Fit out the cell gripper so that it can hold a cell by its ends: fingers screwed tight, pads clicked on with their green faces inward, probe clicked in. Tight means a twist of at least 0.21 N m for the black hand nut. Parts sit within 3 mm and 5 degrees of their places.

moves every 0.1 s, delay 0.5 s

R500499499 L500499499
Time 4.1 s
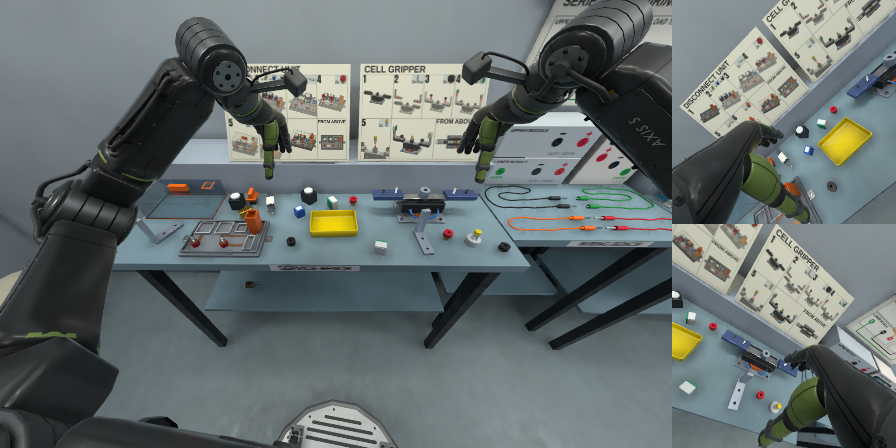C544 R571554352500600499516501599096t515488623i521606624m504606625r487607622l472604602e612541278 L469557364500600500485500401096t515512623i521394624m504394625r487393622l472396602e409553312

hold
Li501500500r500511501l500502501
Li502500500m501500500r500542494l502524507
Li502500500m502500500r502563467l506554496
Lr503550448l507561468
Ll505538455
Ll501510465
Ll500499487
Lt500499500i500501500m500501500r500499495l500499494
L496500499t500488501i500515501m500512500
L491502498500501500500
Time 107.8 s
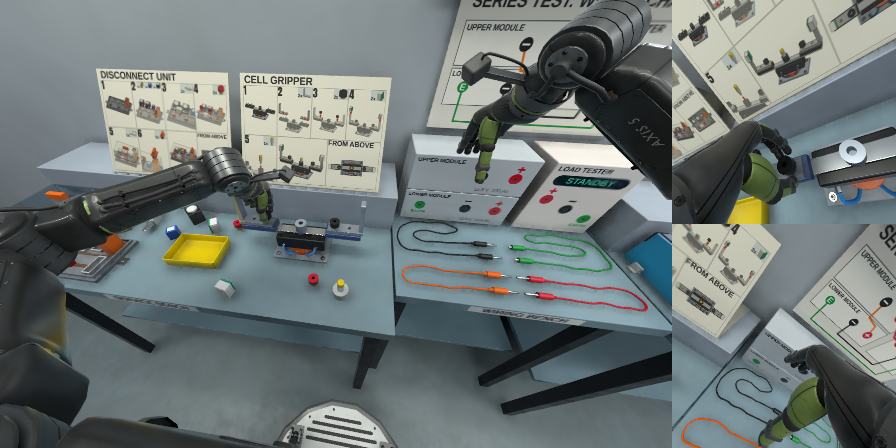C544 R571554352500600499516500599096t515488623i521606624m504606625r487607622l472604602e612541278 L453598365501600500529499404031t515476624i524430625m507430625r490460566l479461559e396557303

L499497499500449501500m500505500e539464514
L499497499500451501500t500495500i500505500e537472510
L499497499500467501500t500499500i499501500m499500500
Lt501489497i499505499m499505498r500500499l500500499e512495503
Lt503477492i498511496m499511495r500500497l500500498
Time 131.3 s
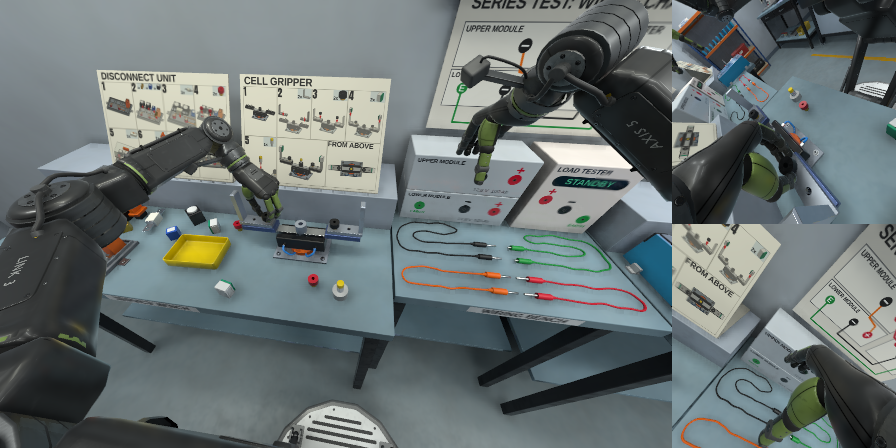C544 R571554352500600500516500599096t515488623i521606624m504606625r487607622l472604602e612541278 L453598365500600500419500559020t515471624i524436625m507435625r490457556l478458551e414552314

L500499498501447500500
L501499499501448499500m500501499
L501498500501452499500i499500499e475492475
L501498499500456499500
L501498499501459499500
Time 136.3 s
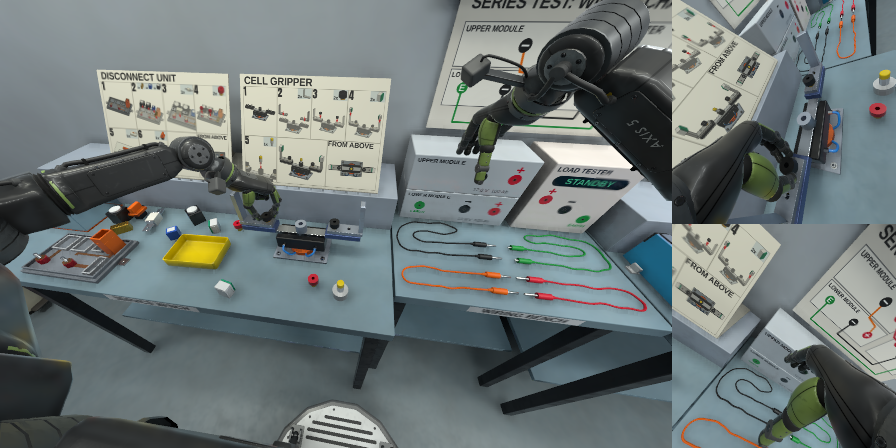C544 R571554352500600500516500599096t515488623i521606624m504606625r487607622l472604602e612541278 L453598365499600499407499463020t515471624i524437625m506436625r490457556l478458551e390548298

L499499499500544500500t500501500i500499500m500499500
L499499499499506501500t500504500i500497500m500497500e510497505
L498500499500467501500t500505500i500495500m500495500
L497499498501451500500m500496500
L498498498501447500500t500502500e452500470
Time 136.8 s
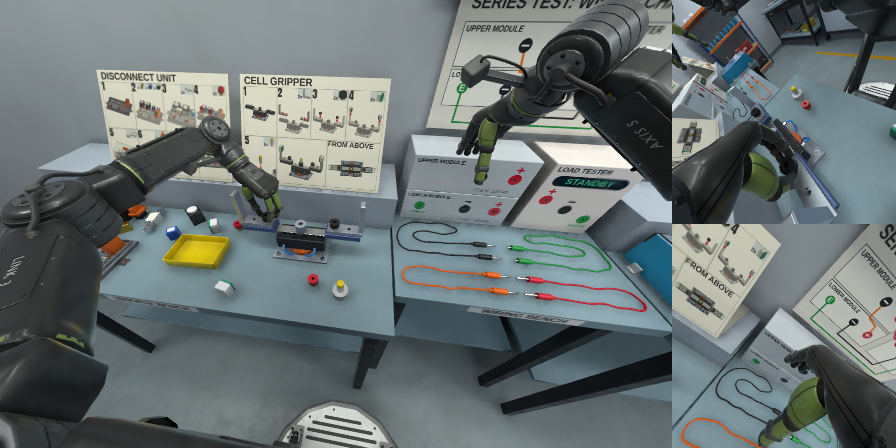C544 R571554352500600500516500599096t515488623i521606624m504606625r487607622l472604602e612541278 L453598365500600501422500563021t515471624i524436626m506436625r490457556l478458551e412552313

L500499498500447500500
L501499499501448499500e464495469
L501499499501452499500
L501498499501456500500r500501502l500501501
L501498498501459500500l500501502
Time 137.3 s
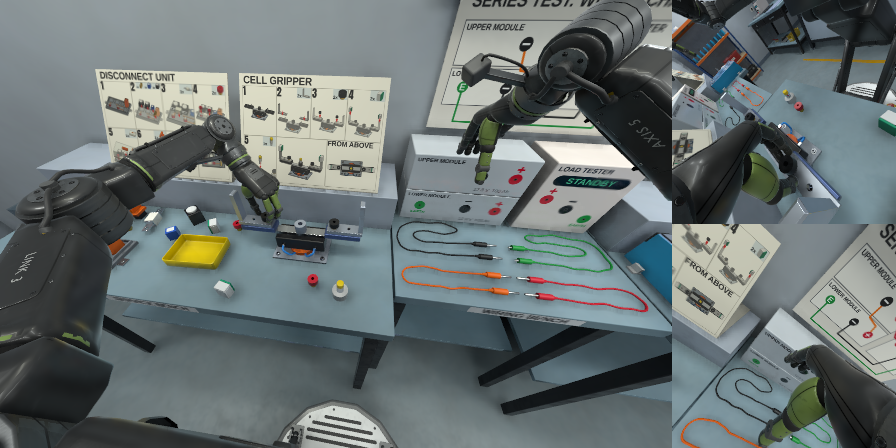C544 R571554351500600500516500599096t515488623i521606624m504606625r487607622l472604602e613541278 L453598365499600500405499531031t515477624i524431626m506431625r490457556l478458551e400551306

L501497498501460500500e493489491
L501498499501460500500t500499500i499500500r500500503l501501504
L501499499501461500500r500501504
L501499499500460500500l500500503
L501498499500458500500l500500503
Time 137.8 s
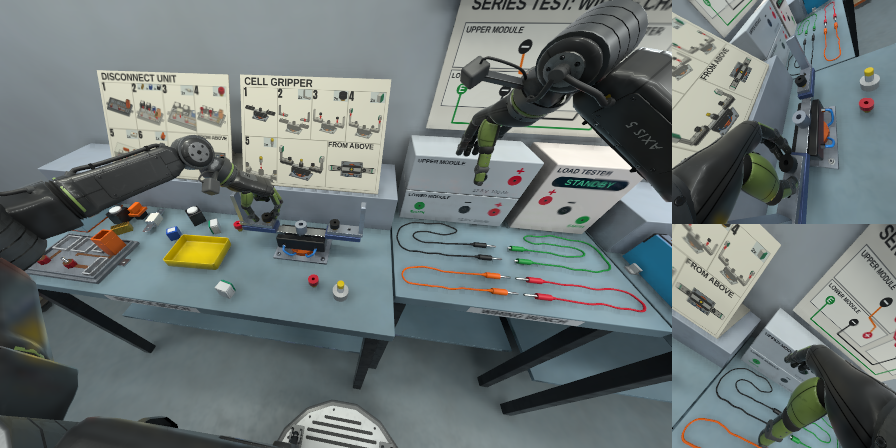C544 R571555352500600499516500599096t515488623i521606624m504606625r487607622l472604602e613541278 L453599365499600499421499438032t515477624i524430626m506430625r490458557l478459552e386548293

L501499499500452500500r500500502l500500502
L501499499500448501500r500500502
L501498500500447501500r500500502l501500501e535495531
L500498500500447501500r500500502
L500498499500447502500r500500502l500500501
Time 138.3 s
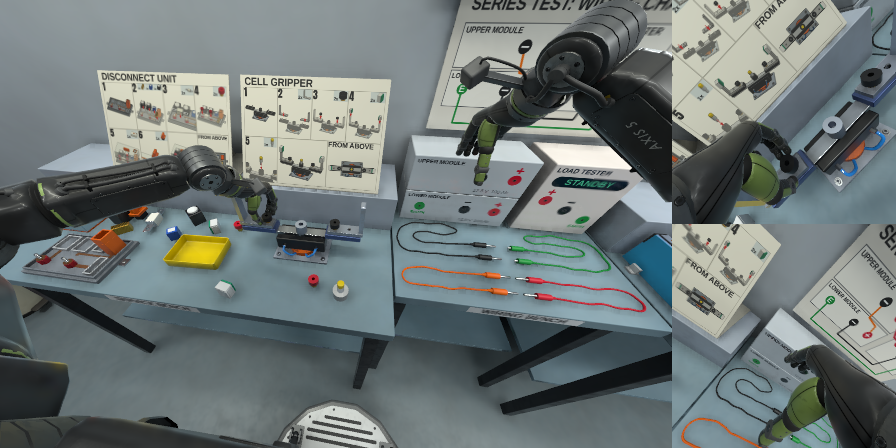C544 R571555352500600499516500599096t515488623i521606624m504606625r487607622l472604602e613542278 L453599365500600499477499403031t515476624i523430626m506430625r490459561l478460556e387545294

L501499498499447501500l500501501e543495526
L501500498499447501500r500501501e546483522
L500499499500447501500t500495500i500505500m500505500e546475517
L499498499500447501500e546476513
L499497499500456501500t500501500i500506500m500505500e538482508
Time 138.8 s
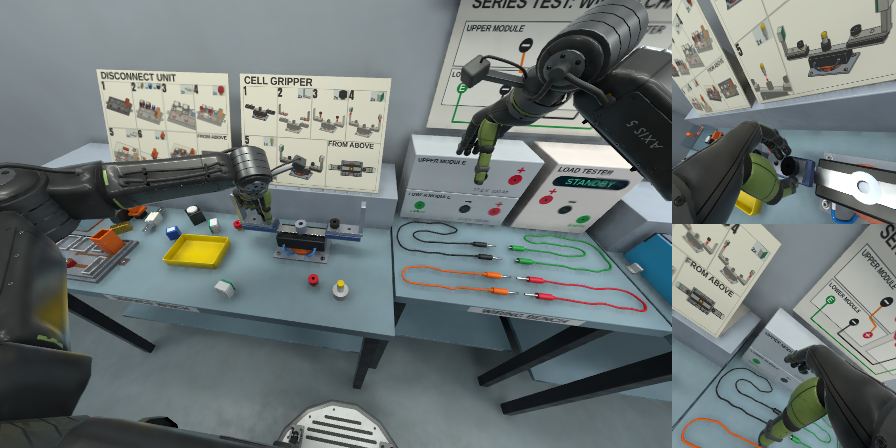C544 R571554352500600499516501599096t515488623i521606624m504606625r487607622l472604602e612541278 L453598365501600500567499426031t515476624i523430626m506430625r490459564l479460558e405543309

L499497499500475500500t502497500i500501500m500501500
L499498499t503486497i499505498m500504498r500499499l501500499
Lt503473492i499511496m499510496r500500497l501500497
Lt504466487i498515495m499514494
L498499498500509500500t503469488i498513496r500500497l501500497
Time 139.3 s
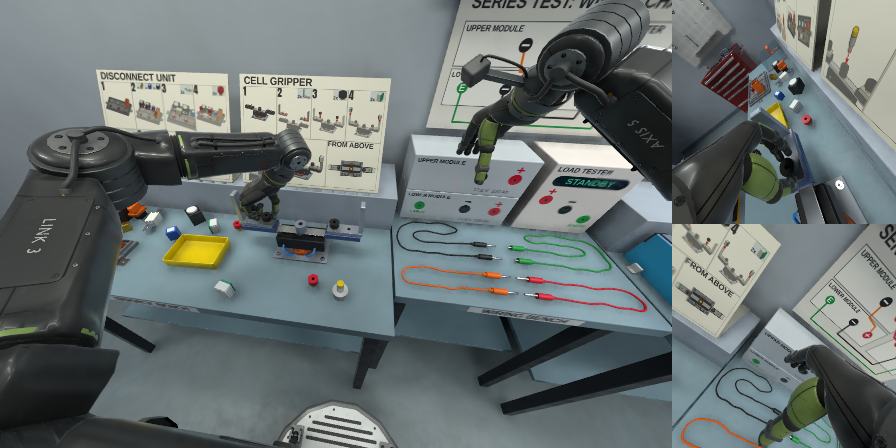C544 R570554352500600499516500599096t515488623i521606624m504606625r487607622l472604602e612541278 L453598365500600500598500521025t513475625i523435626m506435625r490460566l478461559e427533316

L498499498500529500500t503471489i498512496r500500497l501499497e487490494
L498500498500545500500t502474490i499511496m500511495
L497500498499552500500t501477492i499510497m500509496r500500497l500500498
L497500498499554499500t500480493i499508497m500508497l500500498e463492482
L497500498499554499500t499481494i499507498m500507498r500499497l500500498
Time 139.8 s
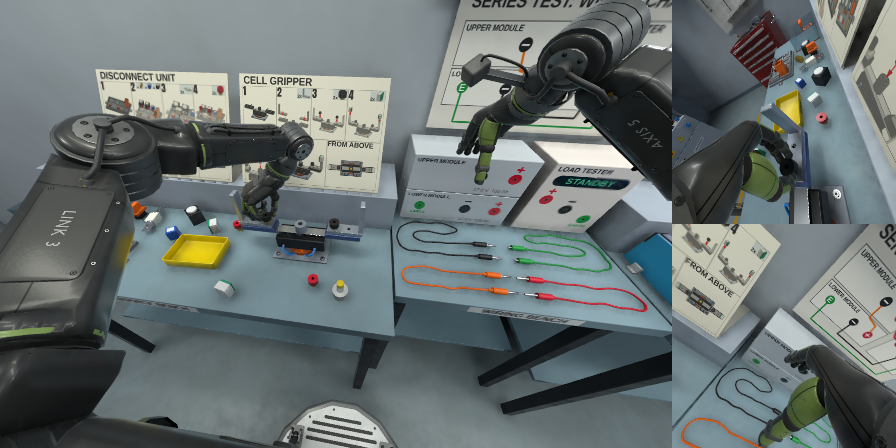C544 R570554352500600499516500599096t515488623i521606624m504606625r487607622l472604602e612541278 L453598364500600500597500526018t515471624i523439625m506437624r490460563l479461557e427532316

L498500498500553500500t498483495i499506498m500506498l500499498e460500477
L498500498500553500500
L498500498500553500500t498484495m500506498r499499499l500499499e460509473
L498500498500553499500l500499499
L497500498500550499500t497485496r500499499
